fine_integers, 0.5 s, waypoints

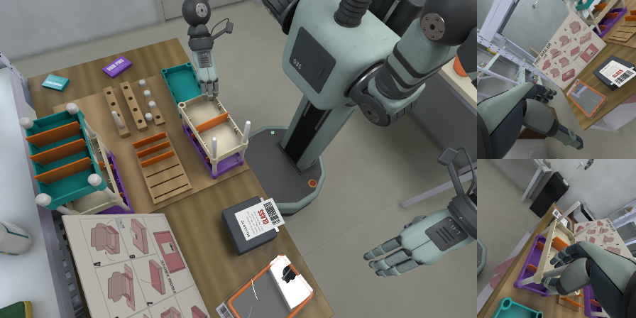R 375 -106 965, -3 2 -100, 35 94 1, 25, tips 12 19 104, 18 57 105, 3 58 105, -10 56 102. L 338 447 1118, 0 0 -100, -100 0 0, 81, tips 13 10 103, 18 -89 104, 3 -89 105, -11 -90 102. Base. Camera 631 344 1576, -30 -33 -90, -84 54 8
37484,-10646,96545,-5471,-30590,-274,2541,1234,1945,10403,1771,5726,10494,318,5765,10530,-1027,5637,10210,33779,44741,111794,22208,-22207,35,8060,1261,1028,10332,1775,-8900,10427,333,-8949,10525,-1055,-9013,10209,0,0,0

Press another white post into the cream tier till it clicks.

37455,-10761,96224,-5458,-30322,-19,2413,1241,2020,10466,1768,5670,10494,320,5708,10546,-1025,5738,10209,34037,44655,111807,22196,-22196,-3,8060,1261,1028,10332,1775,-8900,10427,334,-8949,10526,-1055,-9013,10209,0,-1,1
